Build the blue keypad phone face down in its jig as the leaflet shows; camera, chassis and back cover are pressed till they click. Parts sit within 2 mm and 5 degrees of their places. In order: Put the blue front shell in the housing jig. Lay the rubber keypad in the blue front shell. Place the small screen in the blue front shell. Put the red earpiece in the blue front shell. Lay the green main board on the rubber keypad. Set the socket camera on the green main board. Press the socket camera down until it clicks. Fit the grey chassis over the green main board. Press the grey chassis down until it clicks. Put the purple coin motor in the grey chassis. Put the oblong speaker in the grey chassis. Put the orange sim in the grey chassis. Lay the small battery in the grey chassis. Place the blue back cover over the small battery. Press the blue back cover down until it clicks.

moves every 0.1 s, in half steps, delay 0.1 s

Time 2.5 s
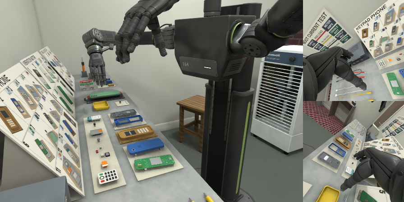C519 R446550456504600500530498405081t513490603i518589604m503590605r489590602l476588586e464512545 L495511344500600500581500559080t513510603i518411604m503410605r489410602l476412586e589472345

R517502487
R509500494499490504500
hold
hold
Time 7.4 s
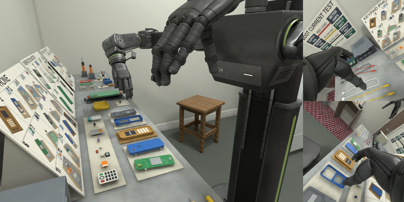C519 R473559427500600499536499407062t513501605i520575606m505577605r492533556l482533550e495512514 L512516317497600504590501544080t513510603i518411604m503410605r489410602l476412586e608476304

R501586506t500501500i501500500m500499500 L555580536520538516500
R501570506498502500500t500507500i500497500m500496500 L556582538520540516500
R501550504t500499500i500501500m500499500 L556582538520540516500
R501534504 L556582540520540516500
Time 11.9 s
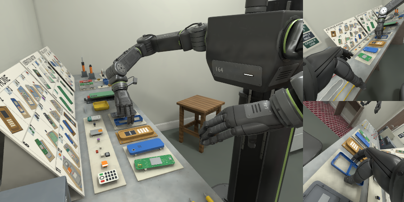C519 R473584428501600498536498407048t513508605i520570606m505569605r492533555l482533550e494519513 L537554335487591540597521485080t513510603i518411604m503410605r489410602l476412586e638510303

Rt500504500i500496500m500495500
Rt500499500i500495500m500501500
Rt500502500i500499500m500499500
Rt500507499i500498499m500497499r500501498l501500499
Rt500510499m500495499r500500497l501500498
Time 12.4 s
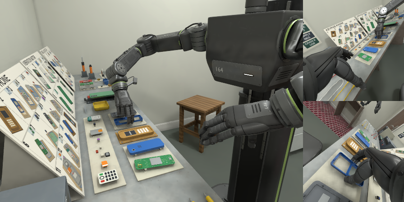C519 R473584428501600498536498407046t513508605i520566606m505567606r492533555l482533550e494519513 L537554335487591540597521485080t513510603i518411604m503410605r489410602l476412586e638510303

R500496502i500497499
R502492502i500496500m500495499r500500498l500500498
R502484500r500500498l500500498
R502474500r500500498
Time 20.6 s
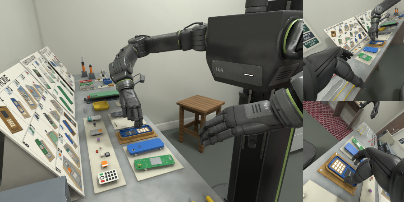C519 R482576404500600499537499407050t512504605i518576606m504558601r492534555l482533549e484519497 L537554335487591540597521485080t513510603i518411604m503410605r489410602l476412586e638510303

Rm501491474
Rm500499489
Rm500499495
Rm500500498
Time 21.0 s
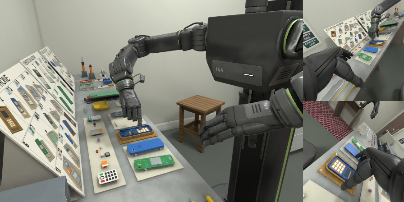C519 R482576404500600499537499407060t512490603i512589604m505537565r492534555l482533549e484519497 L537554335487591540597521485080t513510603i518411604m503410605r489410602l476412586e638510303

R499500492t500509500i500495502
R495500473t500513496i500490499
R489502447t500516490i500489496
R483504422t500512488i500489489
R477508400t500504493i500491488
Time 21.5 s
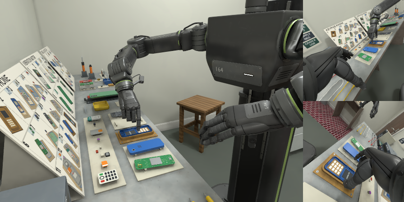C519 R482576401501600499537499407042t512503600i512578604m505537563r492534555l482533549e483520494 L537554335487591540597521485080t513510603i518411604m503410605r489410602l476412586e638510303

R476508386500502502500t500502496i500497494e472510385
R473510375t500501499i500500499e477508376
R472508371t500506499i500496501m500500499r500500499
R473508369500502502500t500501499i500498498r500499500
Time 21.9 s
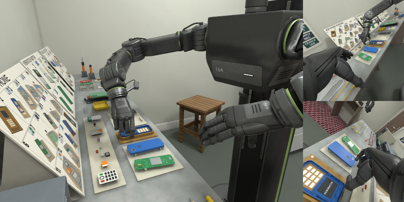C519 R478578384501600500537499407033t513509592i512572594m505537563r492534555l482533549e478522477 L537554335487591540597521485080t513510603i518411604m503410605r489410602l476412586e638510303

R471508369t500503500i500496499
R474508373t500507499i501492498m500500497r500500498l501500498
R476506384t500498500i500501499m500500501r500500501l501500501
R479506401m500500501r500500501
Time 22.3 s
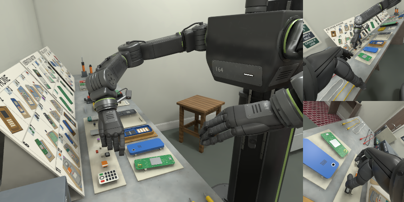C519 R473580363501600500536500407026t513513591i513566593m505537561r492533555l482533549e478524455 L537554335487591540597521485080t513510603i518411604m503410605r489410602l476412586e638510303

R483504422499502504500
R488504443
R492502464
R496500479
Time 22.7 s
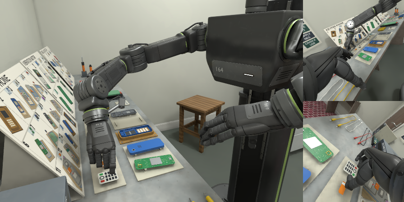C519 R470581349501600500536500407031t513510591i513569592m505537562r492533556l483533550e482526439 L537554335487591540597521485080t513510603i518411604m503410605r489410602l476412586e638510303

hold
R498498498
hold
hold
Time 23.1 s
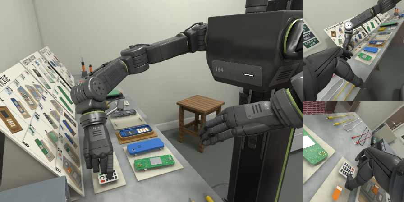C519 R469581346500600500535500407031t513509591i513569592m505537562r492533556l483533550e483526436 L537554335487591540597521485080t513510603i518411604m503410605r489410602l476412586e638510303

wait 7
R501498504
hold
R499498504
R499498504
hold
hold
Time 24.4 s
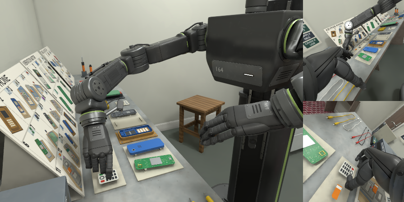C519 R469581346499600500535500406031t513509591i513569592m505537562r492533556l483533550e483526436 L537554335487591540597521485080t513510603i518411604m503410605r489410602l476412586e638510303

R501508504
R501516506498500498500
R499526506
R499526504
R499522504500500500500
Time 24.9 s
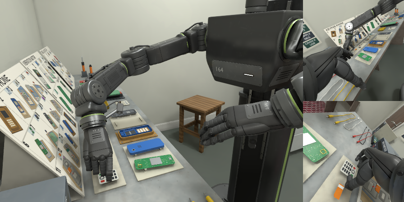C519 R469584346500600499535499406031t513509591i513569592m505537562r492533556l483533550e484528436 L537554335487591540597521485080t513510603i518411604m503410605r489410602l476412586e638510303

R502514502
R502508502
R502506502
hold
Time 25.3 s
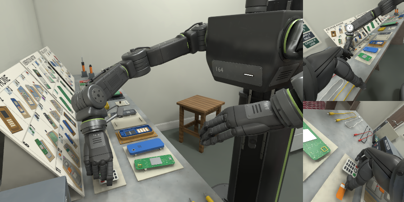C519 R469586346500600500535500406031t513509591i513569592m505537562r492533556l483533550e484529435 L537554335487591540597521485080t513510603i518411604m503410605r489410602l476412586e638510303

hold
hold
R501500504
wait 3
R502498502t500502499i500498499
Rt501504499i501496499
Ri501495500
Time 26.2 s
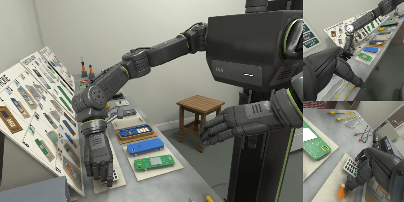C519 R469587346500600500535500406031t513510591i513569592m505537562r492533556l483533550e484530435 L537554335487591540597521485080t513510603i518411604m503410605r489410602l476412586e638510303

Rt501505500i501495501
Rt500504500i500495500
Ri500495500
Rt499499500i500499500
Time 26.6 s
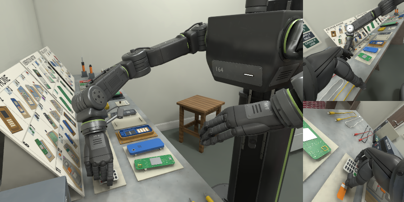C519 R469587346500600500535500406023t514514591i514563592m505537562r492533556l483533550e484530435 L537554335487591540597521485080t513510603i518411604m503410605r489410602l476412586e638510303

Rt500500499i501498499m500500498r500500498l500500498
Ri500498499m500500497
R502494502t500503499i500497499r500500497l500500498
R502488502t500503500m500500497l500500498
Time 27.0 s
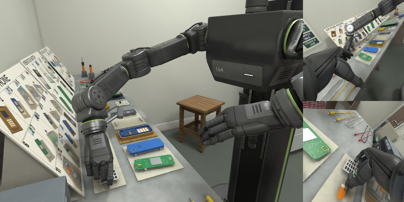C519 R469587346500600500535500406023t513514590i514562591m505537561r492533554l482533549e485530435 L537554335487591540597521485080t513510603i518411604m503410605r489410602l476412586e638510303

R502478502e496482501
R501468506t500502500r500501498
R505458519l500501499
R512454537
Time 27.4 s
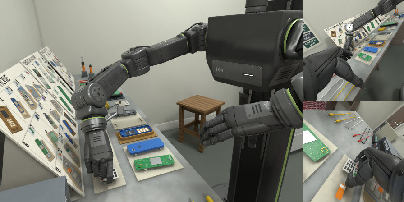C519 R469584346500600500535500406023t514514591i514563591m505537558r492534552l482533547e484528436 L537554335487591540597521485080t513510603i518411604m503410605r489410602l476412586e638510303

R522462561500500498500
R528476580
R533488597501500496500
R536494608
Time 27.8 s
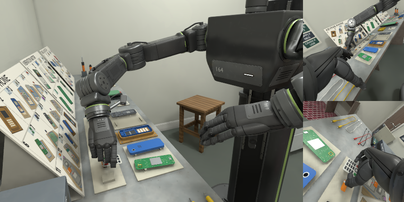C519 R471579354500600500535500406023t514514591i514563591m505537558r492534551l482534546e480524446 L537554335487591540597521485080t513510603i518411604m503410605r489410602l476412586e638510303

R538498615503498494500e488490614
R540498617e494488613
R540500617503498494500e501488610
R540500615
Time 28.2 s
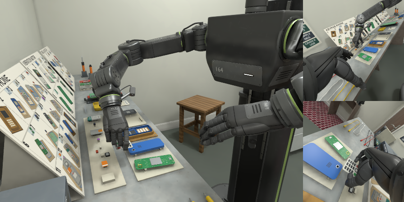C519 R477578371502600500535500406023t514514591i514563591m505537558r492534551l482534546e477523464 L537554335487591540597521485080t513510603i518411604m503410605r489410602l476412586e638510303

R540500615503500494500
R540502615503500494500
R538510608
R533518597
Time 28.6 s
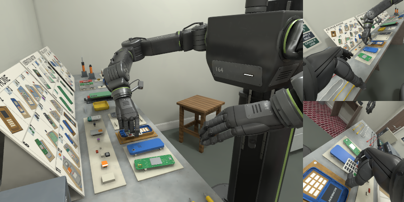C519 R483578388503600501535500406023t514514591i514563591m505537558r492534551l482534546e479521482 L537554335487591540597521485080t513510603i518411604m503410605r489410602l476412586e638510303

R528524580501498496500
R521524563
R515518543501500496500
R511512528
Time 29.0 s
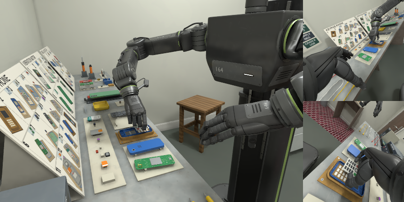C519 R488581402505600501536499407023t514514591i514563591m505537558r492534551l482534546e483522494 L537554335487591540597521485080t513510603i518411604m503410605r489410602l476412586e638510303

hold
hold
R501500504
hold
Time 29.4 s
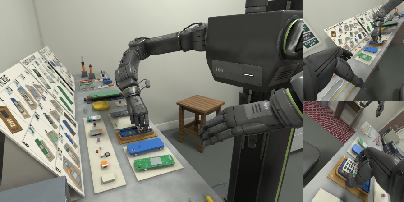C519 R489583405506600501535499406023t514514591i514563591m505537558r492534551l482534546e485522497 L537554335487591540597521485080t513510603i518411604m503410605r489410602l476412586e638510303

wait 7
R502500500
hold
hold
R500502502502500498500
R499504504505500497500
R499508504
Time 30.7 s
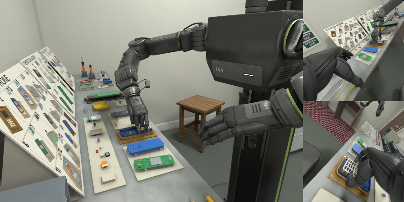C519 R489583406507600502535500406023t514514591i514563591m505537558r492534551l482534546e485522497 L537554335487591540597521485080t513510603i518411604m503410605r489410602l476412586e638510303

R499508504
R502508502
hold
hold
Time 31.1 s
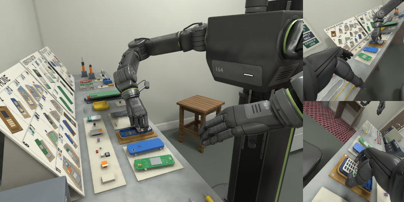C519 R489584406508600504535501406023t514514591i514563591m505537558r492534551l482534546e484523496 L537554335487591540597521485080t513510603i518411604m503410605r489410602l476412586e638510303

hold
hold
hold
hold
hold
hold
hold
hold
hold
R500500502
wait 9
Rt499501499i500499500
Rt499500500i500499500
Rt500499500i500501500
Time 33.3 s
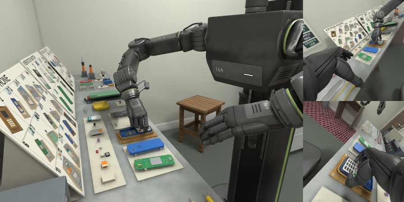C519 R489585406508600504535501406023t514514591i514563591m505537558r492534551l482534546e484523496 L537554335487591540597521485080t513510603i518411604m503410605r489410602l476412586e638510303

Rt500498500i500502500
Rt500497500i500503500
Rt498495501i499506500m500500502r500500502l500500501
Rt499497500m500500503r500499502
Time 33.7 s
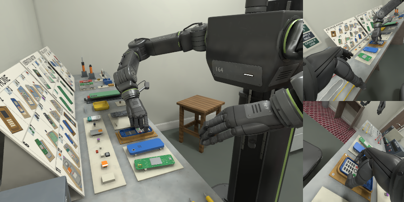C519 R489585406508600504535501406025t513513591i514564592m505537558r492534551l482534546e484523496 L537554335487591540597521485080t513510603i518411604m503410605r489410602l476412586e638510303

Rt498498500m500500504r500500503l500500501
Rt501499500l500500501
R502500500498500500500r500500502l500500501
R502496500t501500500l500499502
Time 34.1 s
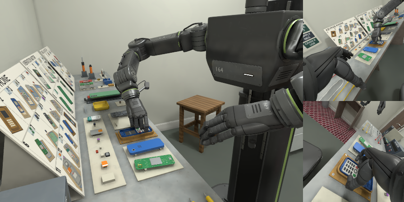C519 R489585406508600504535501406031t512510591i513569592m505537562r492534554l482534548e484523496 L537554335487591540597521485080t513510603i518411604m503410605r489410602l476412586e638510303

R502492502
R502484502
R502476502e498482502
R502472500e498484502
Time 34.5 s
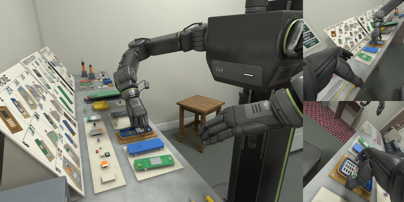C519 R489584406508600503535500406031t513509591i513569592m505537562r492534555l482533549e485523497 L537554335487591540597521485080t513510603i518411604m503410605r489410602l476412586e638510303

R502474500
R502482500
hold
R500494502
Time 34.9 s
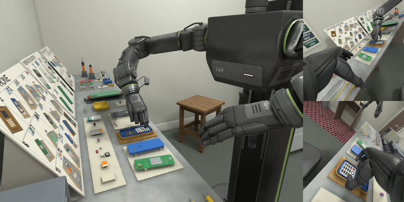C519 R489580406508600503535500406031t513509591i513569592m505537562r492534555l482533549e484520497 L537554335487591540597521485080t513510603i518411604m503410605r489410602l476412586e638510303

hold
hold
hold
hold
Rt512506503i500506502m500500506r499500501
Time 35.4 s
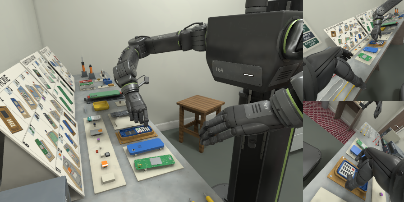C519 R489579406508600503535500406031t513509591i513569592m505537562r492534555l482533549e484520497 L537554335487591540597521485080t513510603i518411604m503410605r489410602l476412586e638510303

Rt534522501i502525504m499509527r499499513l500499506
Rt544541492i506540498m498545543r497521540l497506526
Rt535554478i506541489m499582524r493564540l489535537
Rt508556470i507522490m500582496r494582516l483562521
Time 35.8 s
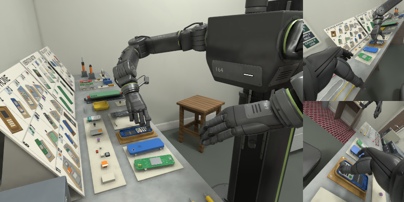C519 R489579406508600503535500406032t553536591i516602594m503559601r491540584l483534567e484520497 L537554335487591540597521485080t513510603i518411604m503410605r489410602l476412586e638510303

Rt489542475i505508493r496569487l487563497
Rt489522485i504504496m500511493r500526487l495534489
Rt494505498i499495505m500496503r501506495l499512491
Rt497488509i493470520m499463517r501480512l500497502
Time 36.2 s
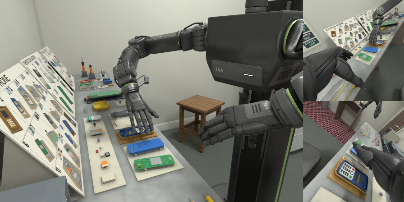C519 R489579406508600503535500406024t552585562i522618584m504625591r485616587l466598577e484520497 L537554335487591540597521485080t513510603i518411604m503410605r489410602l476412586e638510303

Rt489475513i492441523m500426501r503444510l505472511
Rt478466508i496433513m501422471r505422482l513441499
Rt472464497i499450501m502450460r505439460l514441474
Rr503473462l506464464
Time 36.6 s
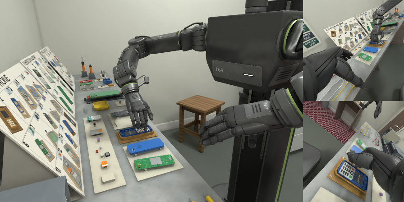C519 R489579406508600503535500406000t535558574i514556608m504543584r490546587l477554584e484520497 L537554335487591540597521485080t513510603i518411604m503410605r489410602l476412586e638510303

Rt488486496i500492498l504489476
Rt494495497i500497499m500499495r500499494l503499493
Rm500500496r500500496l501500497
R502500502494500499500t499499499
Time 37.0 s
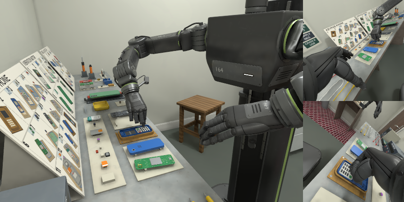C519 R489579406508600503535500406000t519538569i514541605m505536565r492533558l481532553e484520497 L537554335487591540597521485080t513510603i518411604m503410605r489410602l476412586e638510303

R502500502489500496500t499499499r500501498
R499502504481500495500
R497502506473502491500
R497502506467502490500
